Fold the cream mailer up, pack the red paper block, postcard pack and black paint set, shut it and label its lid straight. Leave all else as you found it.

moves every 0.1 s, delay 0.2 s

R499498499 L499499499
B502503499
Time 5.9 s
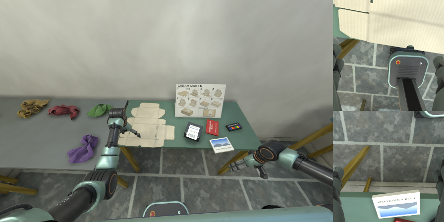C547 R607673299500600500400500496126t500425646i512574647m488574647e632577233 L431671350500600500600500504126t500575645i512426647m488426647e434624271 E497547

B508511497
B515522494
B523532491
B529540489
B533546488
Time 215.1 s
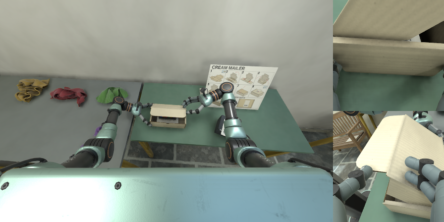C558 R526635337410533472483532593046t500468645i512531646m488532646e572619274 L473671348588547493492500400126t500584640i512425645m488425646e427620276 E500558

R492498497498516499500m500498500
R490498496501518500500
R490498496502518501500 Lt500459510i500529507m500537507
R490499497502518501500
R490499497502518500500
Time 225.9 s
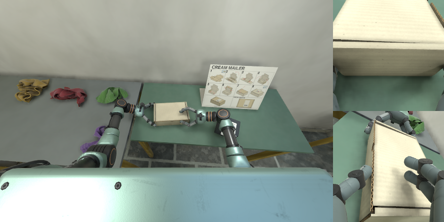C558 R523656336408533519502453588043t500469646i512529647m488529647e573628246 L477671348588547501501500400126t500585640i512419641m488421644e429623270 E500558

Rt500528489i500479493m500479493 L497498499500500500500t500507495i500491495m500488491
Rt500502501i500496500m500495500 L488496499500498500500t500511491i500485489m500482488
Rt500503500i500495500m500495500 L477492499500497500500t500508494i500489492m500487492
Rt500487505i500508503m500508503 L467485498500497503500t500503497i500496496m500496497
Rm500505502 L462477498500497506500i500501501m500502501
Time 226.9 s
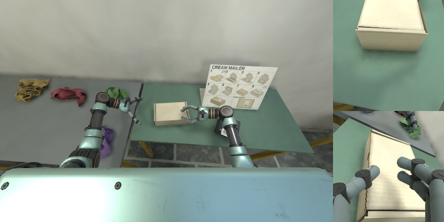C558 R524650336408533519502453588025t500479645i512520646m488520647e576628246 L456654348582557505506501400126t500594632i512406634m488407634e414623265 E500558

hold
hold
hold
B499500501
B493502507
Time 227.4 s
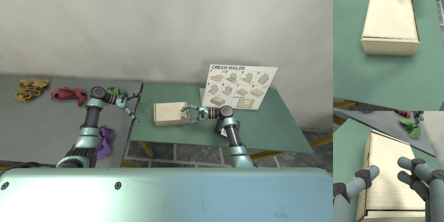C558 R523650336408533519502453588025t500478645i512521647m488521647e576628245 L456647347582557505505500400126t500594632i512408634m488407634e412621265 E500558

B480504519
L499498496 B466506532
B454507543
B447509549
B441510555
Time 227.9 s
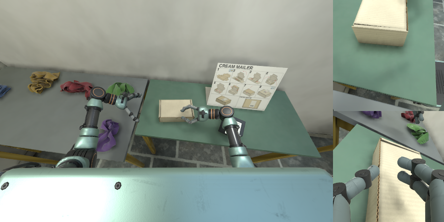C559 R523651335408533519502453588025t500478645i512521647m488521647e576628244 L456647346582557504505500400126t500594632i512408634m488407634e412621266 E500558

B441509555
B447508550
B453507546
B465505535
B477504523
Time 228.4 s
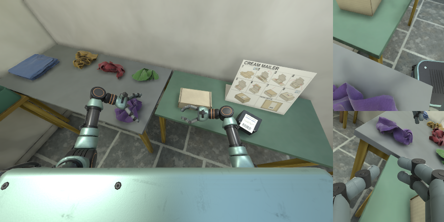C558 R524650337408533520502453588025t500478645i512521647m488521647e577628247 L456647348582557505505501400126t500594632i512408634m488407634e414622270 E500558

B490502511
L501501502499500500500
L501501503
hold
hold
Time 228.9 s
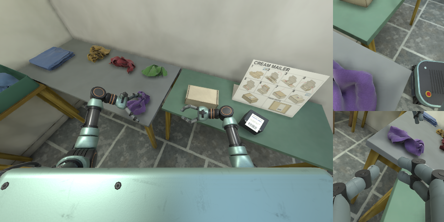C558 R524650337408533520502453588025t500478645i512521647m488521647e576628246 L456647348582557505506500400126t500594632i512408634m488407634e412621266 E500558

hold
hold
hold
hold
hold
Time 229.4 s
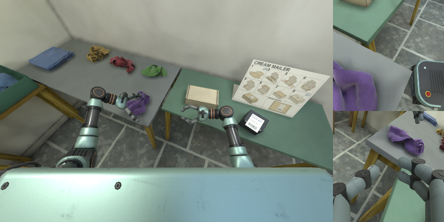C558 R524650337408533520502453588025t500478645i512521647m488521647e576628246 L456647347582557505506500400126t500594632i512408634m488407634e412621266 E500558

R511506493495504494500
R523512487490509487500
R530517484488512482500
R532519484487513481500
R533518484487514481500
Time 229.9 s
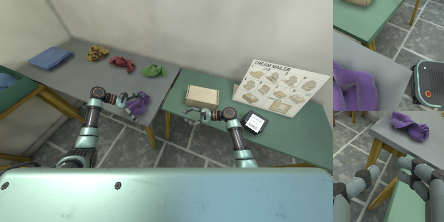C558 R530655333415547523504462592025t500478645i512521647m488521647e579627241 L456647347582557504505500400126t500594632i512408634m488407634e412621265 E500558

R534518485487514481500
R537517484488515480500
R539515483490515480500
R542513482492516480500
R545511482494517480500
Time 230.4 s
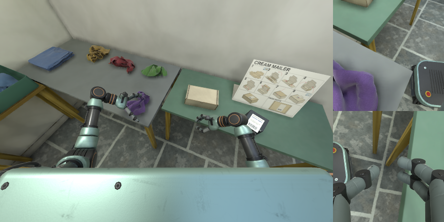C558 R550666325445579527519480596025t500478645i512521647m488521647e589623230 L456647347582557504505500400126t500594632i512408634m488407634e412621266 E500558

R547509483496518479500
R549508483498518478500
R550504484501518478500
R550499485503518478500
R552494485507518477500
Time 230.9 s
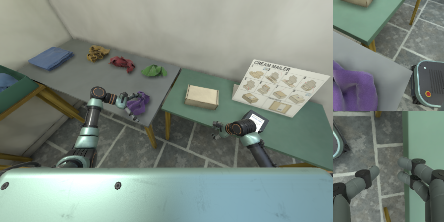C558 R577672315490595531542476587025t500478645i512521647m488521647e599616221 L456647348582557504505500400126t500594632i512408634m488407634e411621266 E500558

R551490487510517477500
R548487489514515478500
R544485491517513478500
R535484494520510480500
R527483497522506482500
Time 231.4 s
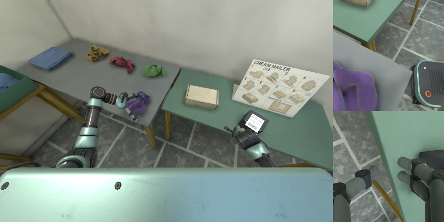C558 R605667309539582542550442565025t500478645i512521647m488521647e605608210 L456647348582557504505500400126t500594632i512408634m488407634e411621266 E500558

R522483498523503483500
R518485499522502484500
R510491500514501490500
R502496500
hold
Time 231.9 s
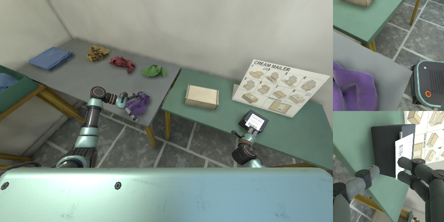C558 R619658309564544563532410531025t500478645i512521647m488521647e600606199 L456647348582557504505500400126t500594632i512408634m488407634e411621266 E500558

R500499499
R502500500
R508502504
R515504509
R517505511
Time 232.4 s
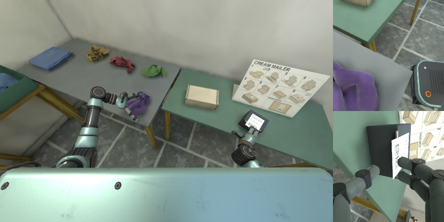C558 R620658309565543563531410530025t500478645i512521647m488521647e599607199 L456647348582557504505500400126t500594632i512408634m488407634e412621266 E500558

R516504512
R514502511
R511499510
R506499505
R502499501
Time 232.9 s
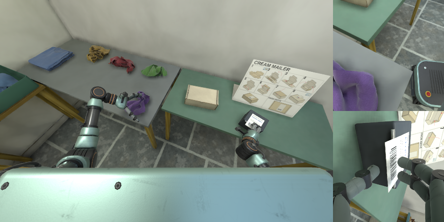C558 R629660316565542564530409530025t500478645i512521647m488521647e604606205 L456647348582557504506500400126t500594632i512408634m488407634e411621266 E500558

hold
hold
Rt500504500i500495500m500495500
hold
Rt500504500i500495500m500495500
Rt500504500i500495500m500494500
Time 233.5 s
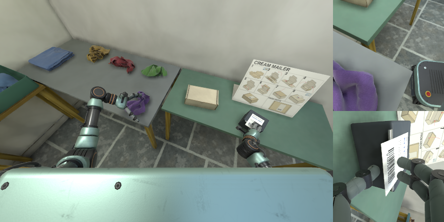C558 R630660317565543563530410530022t500480645i512519647m488519647e605606207 L456647348582557504505500400126t500594632i512408634m488407634e411621266 E500558

Rt500504500i500495500m500495500
Rt500504500i500495500m500494500
Rt500504500i500495500m500494500
Rt500504500i500495500m500494500
Rt500504500i500495500m500499499
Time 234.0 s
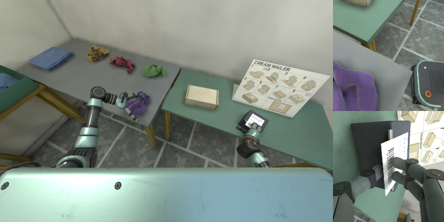C558 R630660317565543563530410530008t500486645i512512647m488511647e605606207 L456647348582557504505500400126t500594632i512408634m488407634e411621266 E500558

Rt500504500i500500499m500500499
Rt500504500i500500499
Rt500504500
R499497499t500502499i500496499m500496499
R498492498t500507496i500491497m500492497
R497487497t500512493i500487495m500487495
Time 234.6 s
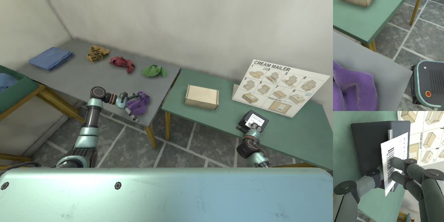C558 R630660317565543563530410530001t500492645i512511647m488511647e605606207 L456647348582557504505500400126t500594632i512408634m488407634e411621266 E500558

R495486495t500513493i500488495
R494484493
R493483492
R493483493
R493481493t500507497i500494498m500493498
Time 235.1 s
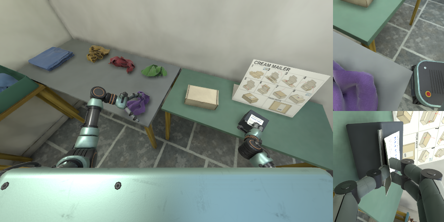C558 R628654315565543563530410530000t500495644i512506646m488507646e610601206 L456647348582557504505500400126t500594632i512408634m488407634e411621266 E500558

R493480492
R493478492m500493497
R494482494
R497492497
hold
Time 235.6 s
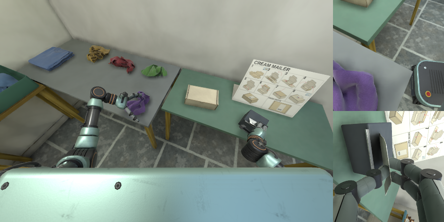C558 R624644311564543564531410530000t500494644i512506646m488507646e619590208 L456647348582557504505500400126t500594632i512408634m488407634e411621266 E500558

hold
R499493513504498498500
R497488529508496496500
R492488540509494496500
R485490548509492495500t500508496i500493497
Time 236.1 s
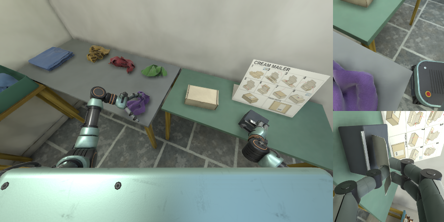C558 R623641313564540565529408528000t500494644i512507646m488507646e619590209 L456647348582557504505500400126t500594632i512408634m488407634e411621266 E500558

R477495549509490495500t500510495i500492496m500492496
R471501546507490495500t500511494i500490495m500491495
R465504543505490495500t500512494m500490495
R460505541504490496500
R458505538504489497500
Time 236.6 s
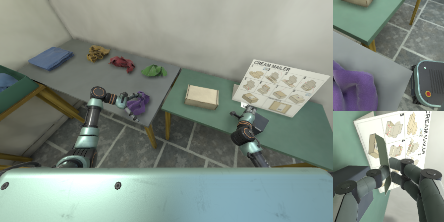C558 R614638338557524579518403517000t500494644i512506646m488507646e595617214 L456647348582557504506500400126t500594632i512408634m488407634e411621266 E500558

R458505536504489497500
R457505533503490498500
R455504532503490498500
R454503531503489497500
R455503529502490498500
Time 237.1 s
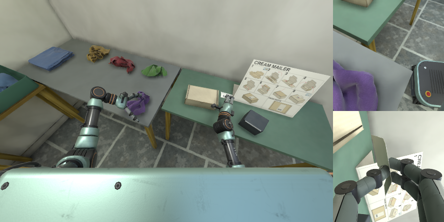C558 R592641360543515589509401512000t500495644i512506646m488507646e568630228 L456647347582557504506500400126t500594632i512408634m488407634e412621266 E500558

R460503525502491498500
R470502519502493498500
R483501510501495499500t500509495i500492496m500491496
Rt500507497i500493497m500493497
R501500499
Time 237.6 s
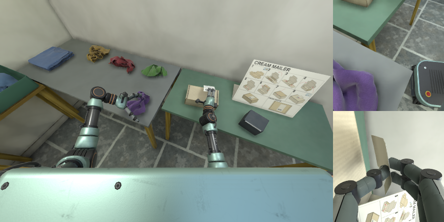C558 R569642376528509596502400509000t500495644i512506646m488507646e552631240 L456647347582557504506500400126t500594632i512408634m488407634e412621265 E500558

hold
R501501499
R502506498498500501500
R504511498496501502500
R504513497493501502500
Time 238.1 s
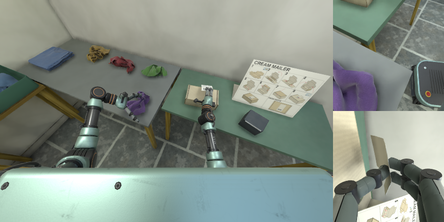C558 R567643377526509596502400509000t500494644i512506646m488507646e552631241 L456647347582557504505500400126t500594632i512408634m488407634e412621265 E500558

R502512497490500503500
R501511496488500504500
R500509496486500504500
R499508496484500504500
R499506497484500504500
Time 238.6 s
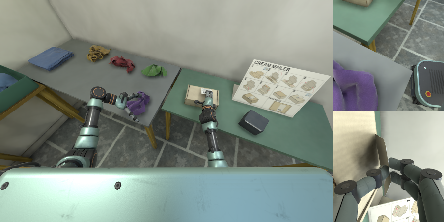C558 R569650376526524593507403523000t500494644i512506646m488507646e553631242 L456647347582557504505500400126t500594632i512408634m488407634e412621265 E500558

R499505498485500504500
R500505499485500504500
R500503499491500503500
hold
hold
